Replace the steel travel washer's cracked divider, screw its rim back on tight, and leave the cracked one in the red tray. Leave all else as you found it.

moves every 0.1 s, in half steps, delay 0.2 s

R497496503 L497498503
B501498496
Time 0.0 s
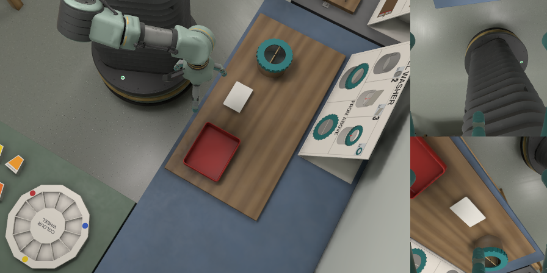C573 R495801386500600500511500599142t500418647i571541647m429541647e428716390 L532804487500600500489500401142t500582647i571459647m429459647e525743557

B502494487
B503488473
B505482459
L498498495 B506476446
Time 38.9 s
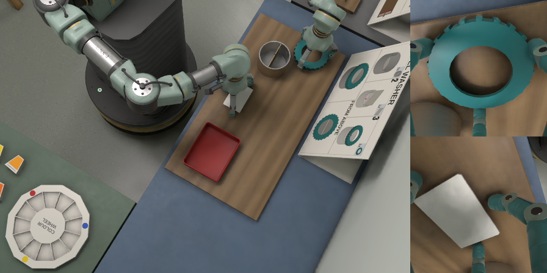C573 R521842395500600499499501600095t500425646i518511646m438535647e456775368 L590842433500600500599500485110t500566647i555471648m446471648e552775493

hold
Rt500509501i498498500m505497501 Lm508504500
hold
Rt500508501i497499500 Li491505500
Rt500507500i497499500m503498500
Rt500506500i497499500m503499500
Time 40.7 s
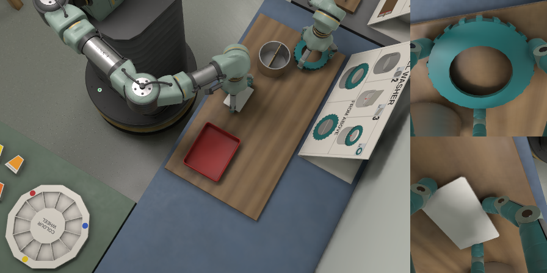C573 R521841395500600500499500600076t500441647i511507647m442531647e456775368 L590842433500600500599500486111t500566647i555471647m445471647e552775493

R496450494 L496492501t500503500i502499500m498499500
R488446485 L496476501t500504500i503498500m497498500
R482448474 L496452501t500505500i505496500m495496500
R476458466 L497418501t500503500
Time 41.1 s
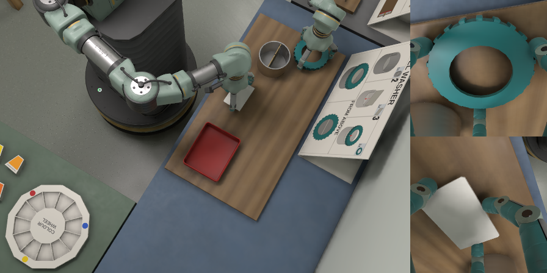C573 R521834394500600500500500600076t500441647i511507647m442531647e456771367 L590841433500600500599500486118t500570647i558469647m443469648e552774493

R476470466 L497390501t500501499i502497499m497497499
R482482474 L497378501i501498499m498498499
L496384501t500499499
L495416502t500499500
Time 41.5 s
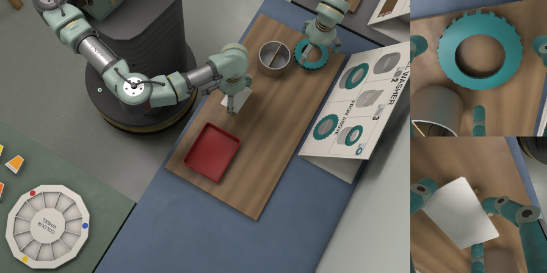C573 R518830389500600500500500600076t500441647i511507647m442531647e452767364 L590828433500600499599499485125t500572646i561466647m439466647e552766494

Lm500499500
hold
hold
hold
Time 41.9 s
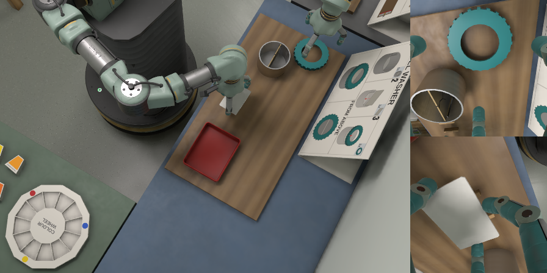C573 R518830389500600500500500600076t500441647i511507647m442531647e452767364 L590818433500600500599500486126t500571646i562465646m439465647e551760494

L481496495500504500500t500495500i496502500m503502500
L463496491500510500500t500488500i489506500m510506500
L439496486500518500500i489506500m510506500
L421496482500522500500t500492500i489506500m510506500
L408496479502526501500t500496500i489506500m510506500
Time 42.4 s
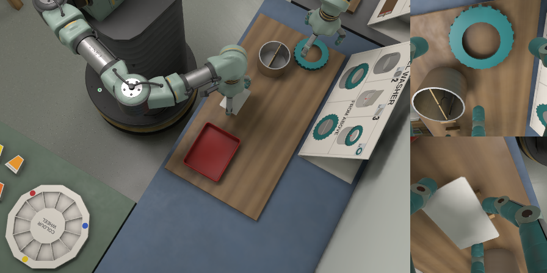C573 R518830389500600500500500600076t500441647i511507647m442531647e452767364 L586818432500600500598500481107t500561646i553470646m446469647e551760495

L398496476502530501500t500496500i489506500m510506500
L396496475502530501500t500494500i489506500m510506500e499510496
L401496474500530500500t500492500i489506500m510506500e499508491
L412498479500526500500t500491500i490506500m510506500
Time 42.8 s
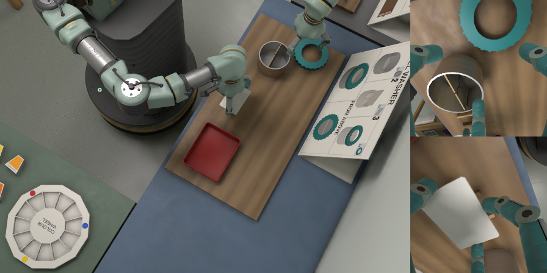C573 R518830389500600500500500600076t500441647i511507647m442531647e452767364 L574817429500600500595500469087t500556646i542476646m456475647e552759496

L423496483500522500500t500491500i490506500m511506500
L439498486500518500500t500488500i490506500m511506500
L453496489499514502500t500488500i491505500m511506500
L470496493t500488500i496502500m505503500
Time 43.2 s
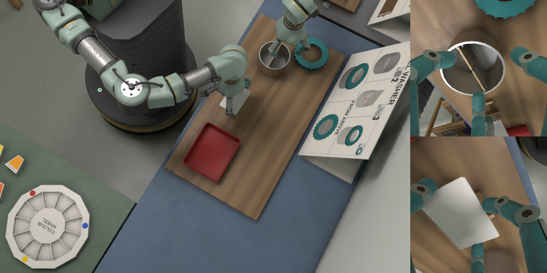C573 R518830389500600500500500600076t500441647i511507647m442531647e452767364 L560817425501600500590499456061t500545646i530483647m468482647e552760495

Lt500488500i497502500m504502500
Lt500497499i495503498m506503498
L496498501t500489496i481511492m519511492
Lt500498499i498501499m502502499
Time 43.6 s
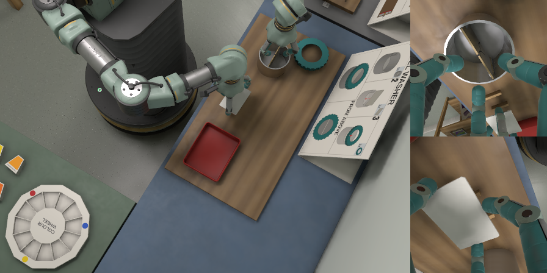C573 R518830389500600500500500600076t500441647i511507647m442531647e452767364 L556817424500600500588500452039t500529646i523487646m477487647e552760495

Lt500489497i491505496m509506495
R491494490498496499500 L497508501t500500502i503498504m497499504
R479486471496492499500 L495528502m498499503
R464476446495486496500 L494548504501500498500t500501503i502499504m498498504
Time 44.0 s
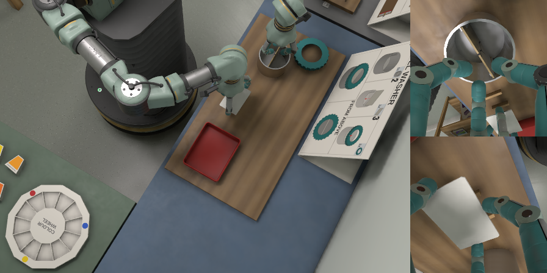C573 R518830389500600500500500600076t500441647i511507647m442531647e452767363 L556817424500600500588500452019t500522644i514492643m487493642e552760495

R450466422493480495500 L494560504t500498501i498501501m502501501
R441462406491476495500 L495560502t500496500i496502500m504502500
R433460397489474494500 L497554501t500495500i495503500m504502500
R432460394489472494500 L497540501t500495500m504502500
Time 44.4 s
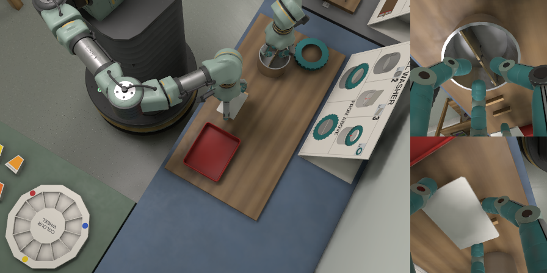C573 R513826380501600497492503600076t500441647i511507647m442531647e444763357 L555825425500600500588500452021t500522647i515492647m485492647e552765495

R429460391489472496500 L500522500500500500500t500496500i496503500m504502500
R429462391489470496500 L500508500t500495500i495503500m504502500
R430464389486470497500 Lt500495500i495503500m504503500
R430466389486470497500 Lt500495500i495503500m504503500
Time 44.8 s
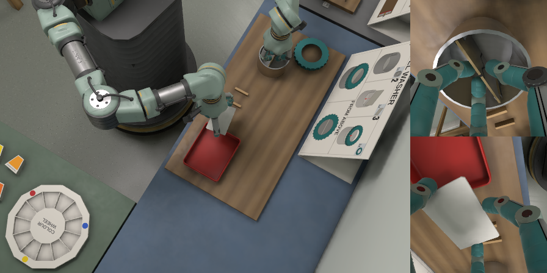C573 R503821363505600492478509597076t500441647i511507647m442531647e429758350 L555831425500600500588500452010t500517646i510494647m490494647e552768495

R430466389486472497500 Lt500495500i496503499m505503500
R430468389486472497500 Lt500498499i496503498m503502498
R430470389486472497500 Lt500487492i481511486m518510487
R430472389484472496500 Lt500476484i469518472m530517473
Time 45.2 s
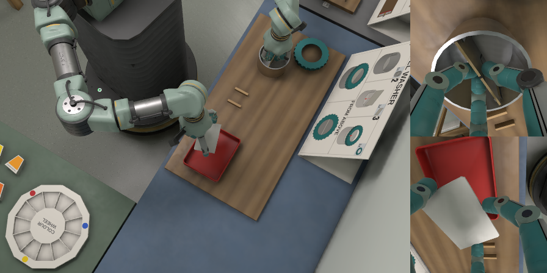C573 R492816345509599487463516591076t500441647i511507647m442531647e415754345 L556831424500600500588500452003t500512647i507496648m493496648e552768495

R430474389484472498500 Lt500471479i464521462m535520464
R432476394484474498500
R438478403485476499500
R447480417487478500500 L499486502
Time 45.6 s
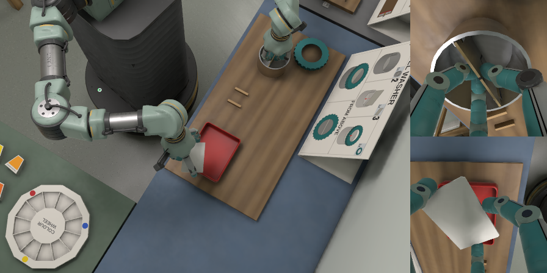C573 R481811325514597480448524582076t500441647i511507647m442531647e402753343 L555831424500600500588500452000t500510645i505497646m495497645e552768495

R456486435489482500500 L499468502
R470490455 L499440502
R481492476496494501500 L499414502
L497394497498502499500
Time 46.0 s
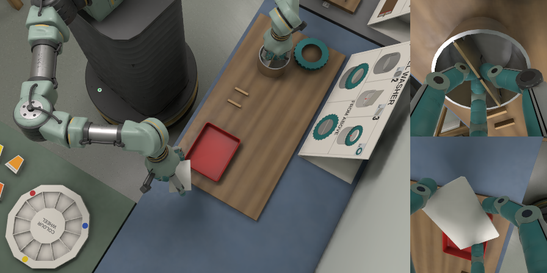C573 R473809313516596476440529574076t500441647i511507647m442531647e394753342 L555828424500600501588500452000t500510645i505497646m495497645e552766495

L493388491497508501500
R499496502 L477408468490520505500
L456446435479540510500
L435484404468556512500
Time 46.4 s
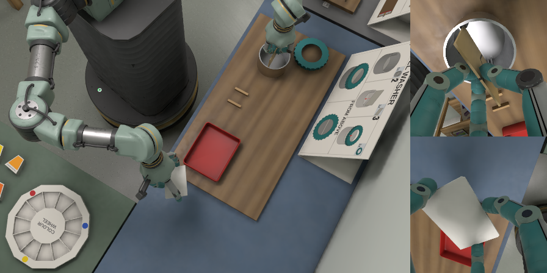C573 R472809312516596475439529573076t500441647i511507647m442531647e394753342 L555814423500600500587500450000t500510645i505497646m495497645e551757494

L423508385459568513500
L419516379454570509500
L417518378451572506500
L417520376448570502500
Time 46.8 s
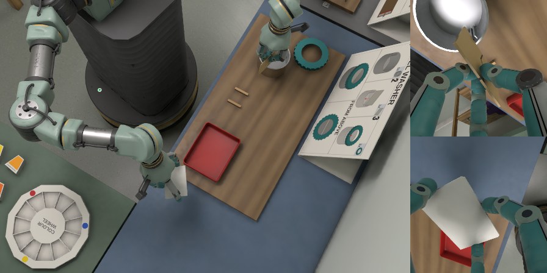C573 R472809312516596475439529573076t500441647i511507647m442531647e394753342 L546811408492599485569494428000t500510645i505497646m495497645e550761487

L417520376447570500500
L417522376444568495500
L416522376443566492500
L416522376440562489500
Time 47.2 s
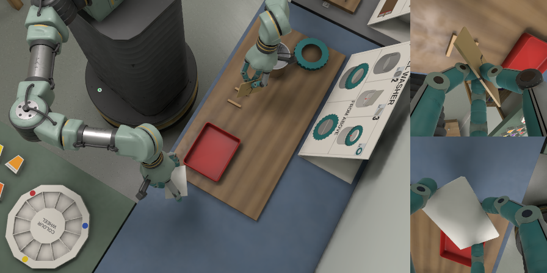C573 R472809312516595475439529573076t500441647i511507647m442531647e394753342 L533814388481592465537473411000t500510645i505497646m495497645e547770478

L416522376439560486500
L417522376437558481500
L417524376434554478500
L424532383436548477500
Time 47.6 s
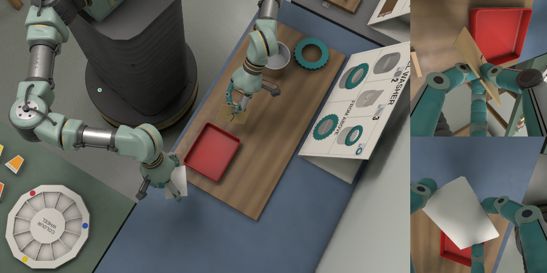C573 R472809312516596475439529573076t500441647i511507647m442531647e394753342 L518818365469577445500442419000t500510645i505497646m495497645e541781467

L431550398444540479500
L449568424457530482500
L470582455473518488500
L485582482
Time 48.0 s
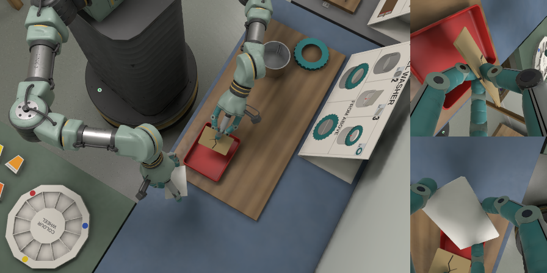C573 R472809312516596475439529573076t500441647i511507647m442531647e394753342 L508822348463564432477423440000t500510645i505497646m495497645e531793458

L495570496
L499548504
L499526504
hold
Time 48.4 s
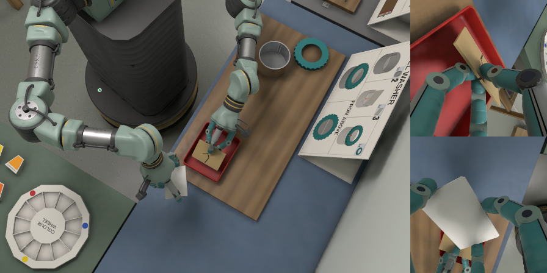C573 R472809312516596475439529573076t500441647i511507647m442531647e394753342 L505835344461559429471419448000t500510645i505497646m495497645e527802457

hold
hold
hold
hold
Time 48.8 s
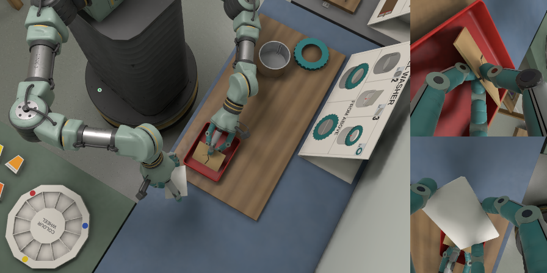C573 R472809312516596475439529573076t500441647i511507647m442531647e394753342 L505838344461559429471419449000t500510645i505497646m495497645e527802457

hold
R502496505 L502494507
R502496507
hold
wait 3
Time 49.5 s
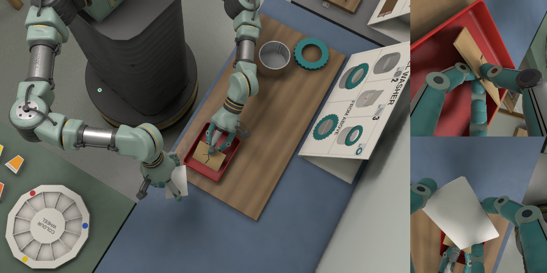C573 R473809312516596475439529573076t500441647i511507647m442531647e394753342 L505837344461559429471419448000t500510645i505497646m495497645e527802457

Lt500482490i476514481m523513482
Lt500497499i495503498m504503498
Lt500501500i501500500m499500500
Lt500502499i502499499m498499499
Lt500503499i503499499m498499499
Lt500505500i507496500m493496500
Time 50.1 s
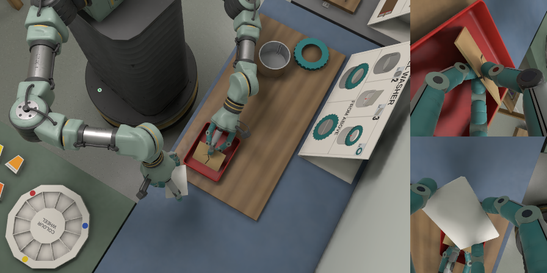C573 R473809312516596475439529573076t500441647i511507647m442531647e394753342 L505837344461559429471419448003t500513646i507496647m493496646e527802457

Lt500511500i510494500m490494500
Lt500508501i509495500m491495501
Lt500502501
Lt500499501
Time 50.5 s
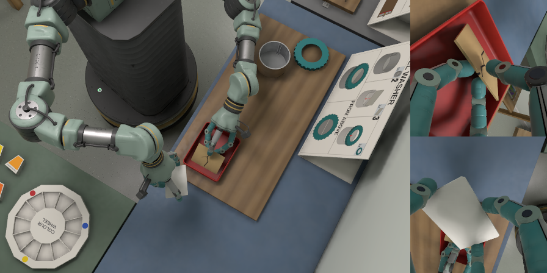C573 R473809312516596475439529573076t500441647i511507647m442531647e394753342 L505837344461559429471419448022t500522646i515491646m485491646e527802457

L502492507e496508501
L508482518e507504511
R505496510503496499500 L512468530e518498519
R518496532508490496500 L517454536e528484527
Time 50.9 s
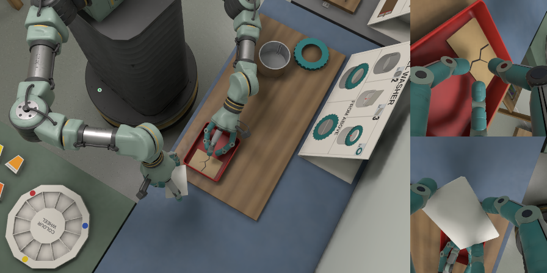C573 R473809312516596475439529573076t500441647i511507647m442531647e394753342 L506836345461559429471419449025t500521647i518490646m482490646e527803458

R536496560515482493500 L519436541
R553498589525476490500 L522414544
R565500607530470488500 L526396556503502499500
R573500620533466484500 L532386571505506498500
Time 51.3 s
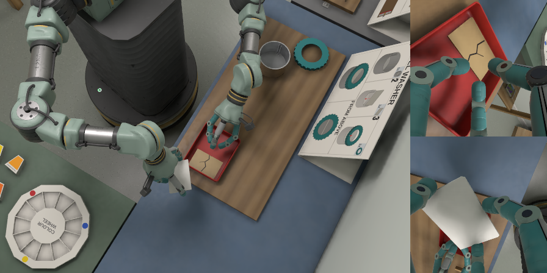C573 R477809319520596483434526571076t500441647i511507647m442531647e395754342 L509828350462559429471419448025t500521647i518490646m482490646e533800463

R575500627535462481500 L537384586510510495500
R576500630534462478500 L541388598513512494500
R576500630532462476500 L543392605513514494500
R578500631531464473500 L546404613515516493500
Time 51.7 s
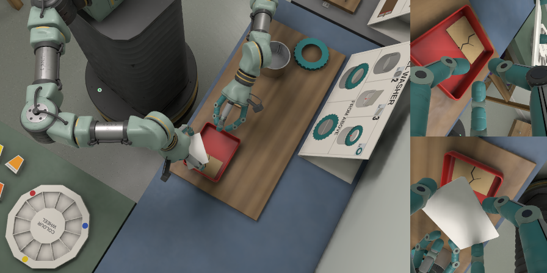C573 R489809338530595505424521561076t500441647i511507647m442531647e401758342 L514811362460563433468422447025t500521647i518490646m482490646e542788471

R578500631531464473500 L550418620515518493500
R578502631532466471500 L553434628517520494500
R579502629531466469500 L555452631517520494500
R579502629529466466500 L552468625517520494500
